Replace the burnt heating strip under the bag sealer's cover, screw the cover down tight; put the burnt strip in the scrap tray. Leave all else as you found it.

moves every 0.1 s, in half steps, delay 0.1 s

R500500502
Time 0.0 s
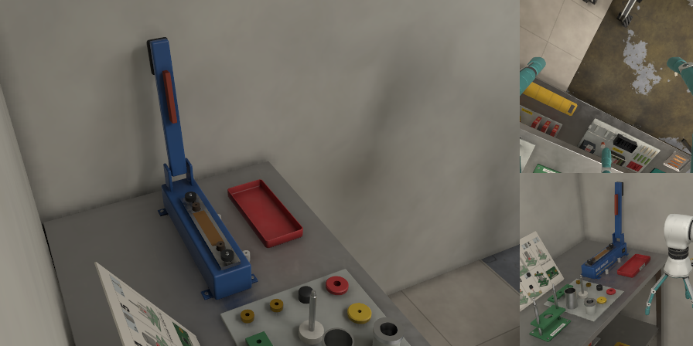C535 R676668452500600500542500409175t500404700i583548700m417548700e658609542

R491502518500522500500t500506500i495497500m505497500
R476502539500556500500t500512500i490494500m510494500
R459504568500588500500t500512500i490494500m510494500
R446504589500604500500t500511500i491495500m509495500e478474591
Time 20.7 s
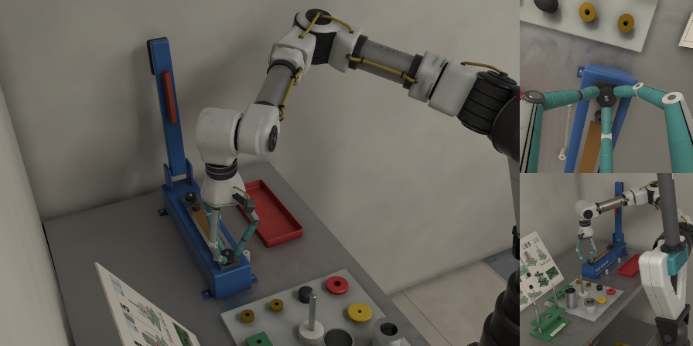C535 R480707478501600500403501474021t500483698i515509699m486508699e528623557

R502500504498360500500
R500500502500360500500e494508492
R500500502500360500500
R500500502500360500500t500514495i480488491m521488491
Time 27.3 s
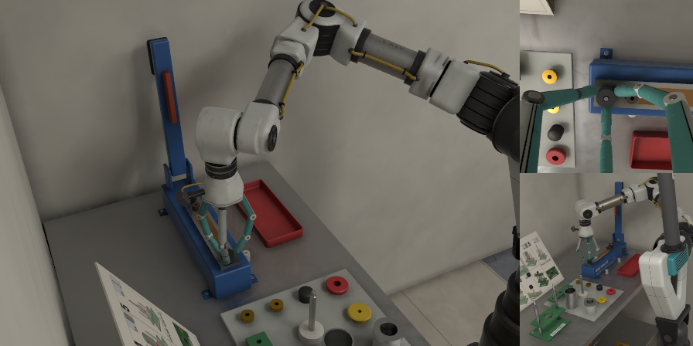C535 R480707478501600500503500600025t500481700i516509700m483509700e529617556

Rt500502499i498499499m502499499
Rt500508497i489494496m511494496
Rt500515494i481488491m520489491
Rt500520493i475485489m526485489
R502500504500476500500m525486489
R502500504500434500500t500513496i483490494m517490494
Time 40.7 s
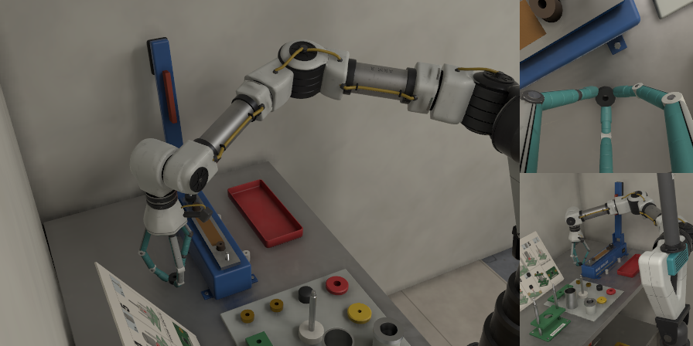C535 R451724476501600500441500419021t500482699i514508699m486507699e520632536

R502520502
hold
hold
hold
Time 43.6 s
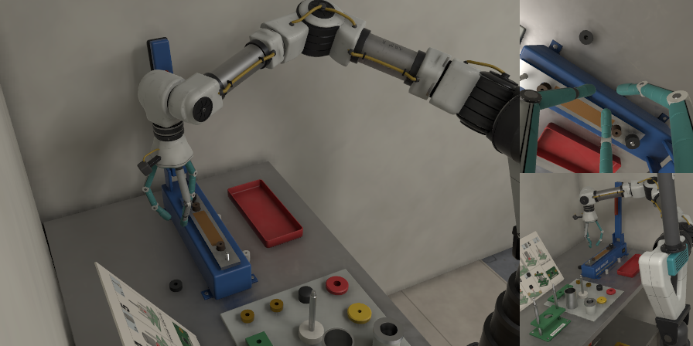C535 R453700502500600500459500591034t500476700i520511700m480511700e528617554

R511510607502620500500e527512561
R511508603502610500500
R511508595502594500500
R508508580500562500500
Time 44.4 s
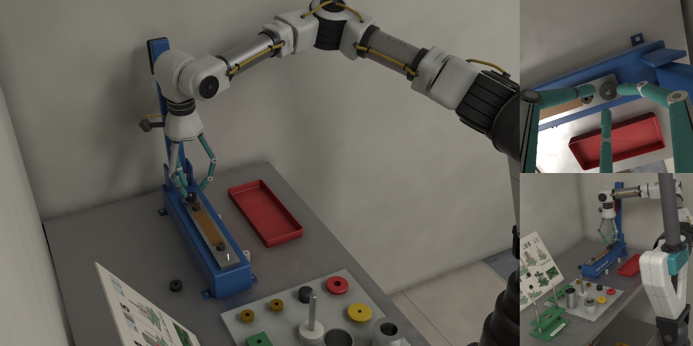C535 R456702528500600500543500590034t500476700i520511700m480511700e537622573

hold
hold
R500514504500506500500
R500526502500512500500
R500536502500516500500
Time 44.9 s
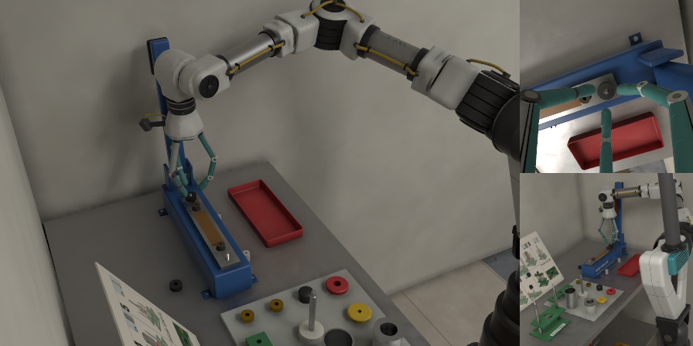C535 R456702529500600500544500590034t500476700i520511700m480511700e537622573

R500536502500516500500e494520498
R502526502
hold
R502506504500502500500
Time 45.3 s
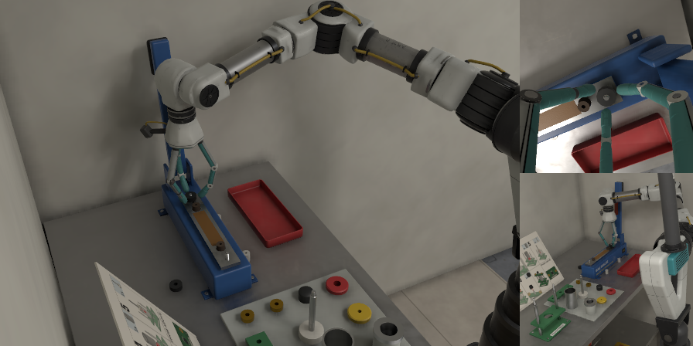C535 R456707529500600500551500586034t500476700i520511700m480511700e537624573

hold
hold
Rt500506500i495498500m504498500
hold
Rt500506500i496498500m504498500
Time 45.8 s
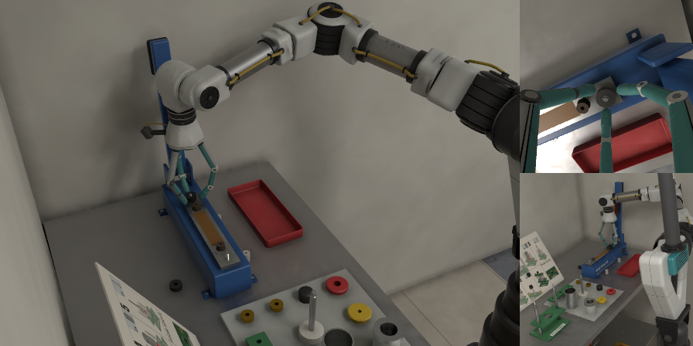C535 R456708529500600500552500586032t500478700i519511700m481511699e537625574

Rt500501499i496497500m504498500
Ri500499500m504498500
Rt500503499i498499499m501499499
Rt500514496i486492494m513493495
Rt500522493i476486490m522487490
R500502502500476500500i475485490m524486490
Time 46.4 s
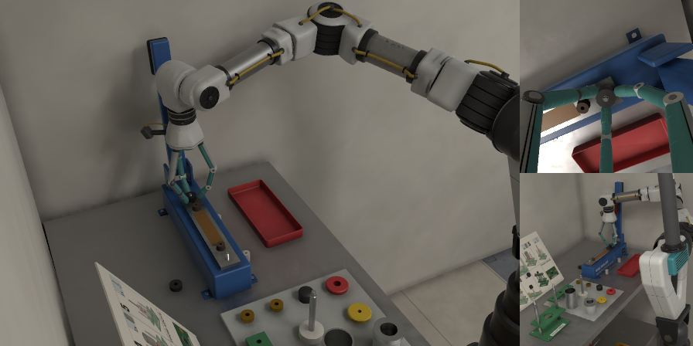C535 R456708529500600500552500586023t500482699i516509699m485509699e537625574

R502500502500432500500t500520493
R502500502500390500500t500523492i473485488m527484488
R502500502498368500500t500520493i477486490m524486490e496504496
R502500502498360500500t500521493i475486489m526485489
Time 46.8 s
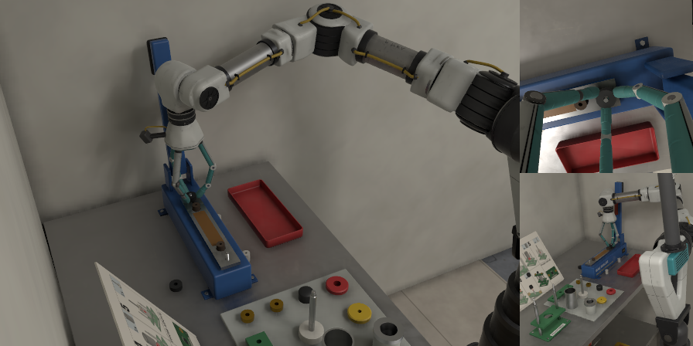C535 R456708529500600500525499597021t500483699i514508699m485508699e537626574

R502500504498356500500t500524491i472484487m529483486
R502500504500354500500t500526490i469482485m532482484e496506496
R502500504500354500500t500523491i472484487m529483486
R502500504500356500500t500526490i469482485m532482484e496504496
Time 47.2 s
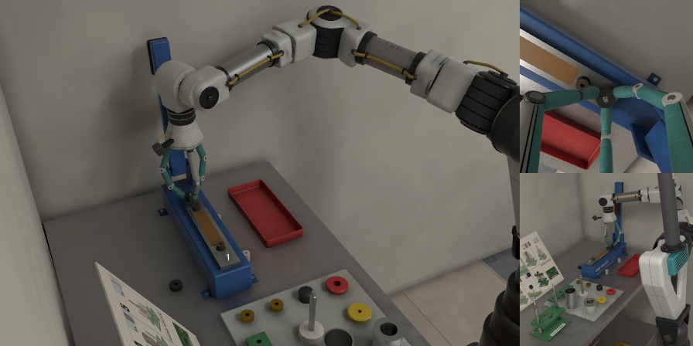C535 R456708529500600500447500585020t500483699i514508699m485508699e537627574

R502500504498356500500t500527489i467481483m534480483
R502500504498356500500e496504494
R502500504500356500500
R502500504500356500500i467482484e494500494
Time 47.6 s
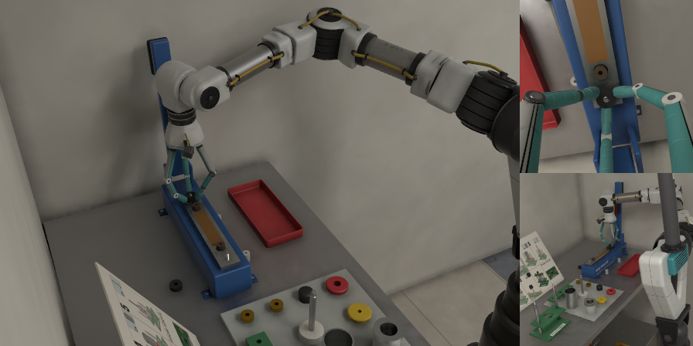C535 R456708529500600500402500519020t500484699i514508699m486509699e537628574

R500500504500354500500
R500500504498354500500
R500500504500354500500e494502494
R500500504500356500500
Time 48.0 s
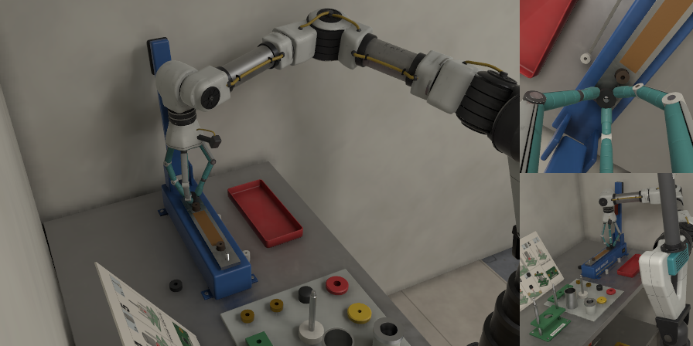C535 R456708529500600500419500441020t500484698i514509699m485509699e537629575

R500500504500356500500
R500500504500356500500e494500494
R500500502500356500500
R500500502500354500500t500525490i466481483m533479483
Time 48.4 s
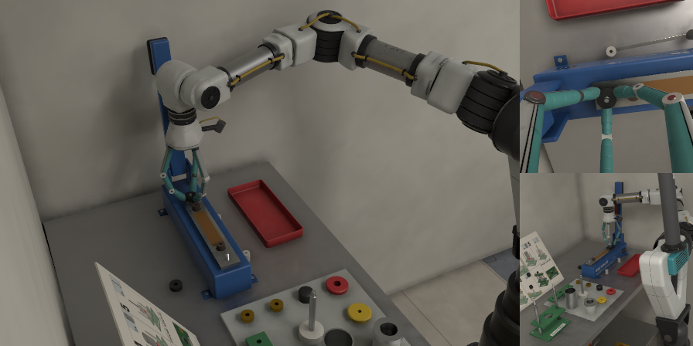C535 R456708529500600500488500401020t500485698i514509699m485509699e537630575

R500500502500354500500e492502492
R500500502500380500500t500522492i470484486m530482486
R500500502500424500500t500517495i476487490m525486490
R500500502500464500500
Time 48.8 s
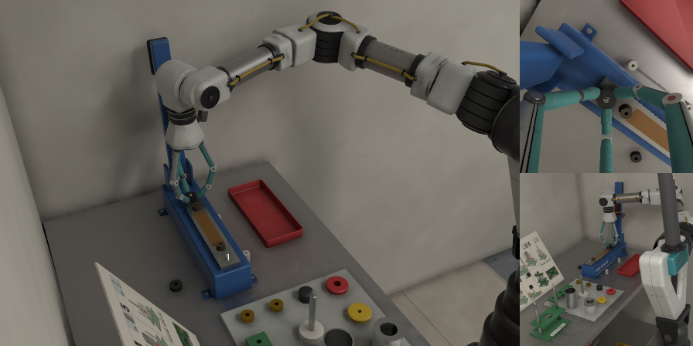C535 R456708529500600500563500422020t500484698i513509699m485508699e537631575

Rm526485489
hold
hold
Rt500513496i482489493m520489492
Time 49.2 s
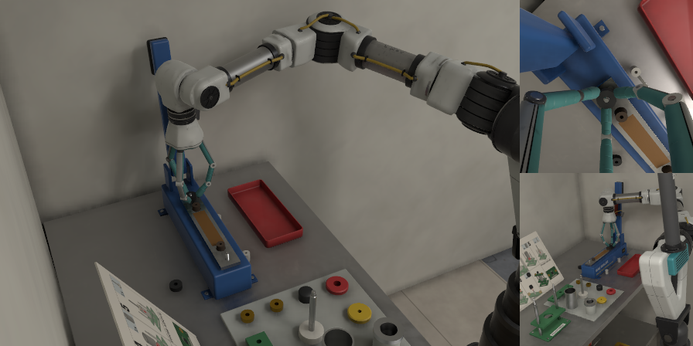C535 R456708529500600500574500433021t500484699i514510699m485509699e537631575

Rt500505499i494496498m507496498
Rt500499500i501500500m499500500
Rt500499500i501501500m499501500
Rt500498500i501501500m499501500
Rt500498500i501501500m498501500
R502502502t500496500i503501500m497501500
Rt500497500
hold
Rt500499500i501500500m499501500
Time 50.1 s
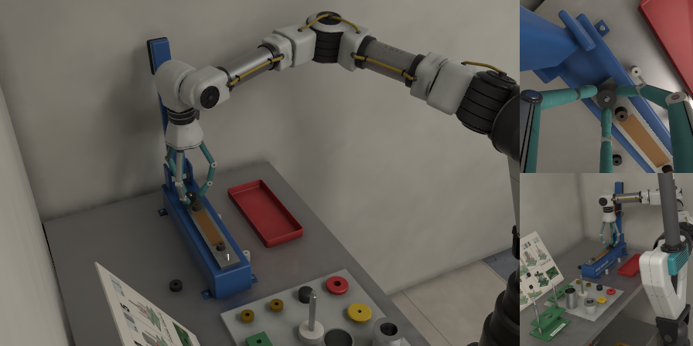C535 R456708529500600500574500433031t500478699i518512700m481511700e536631575

R502500502500508500500i501500500
R502498502500546500500t500499500
R502496502500590500500e496494494
R500496504500622500500
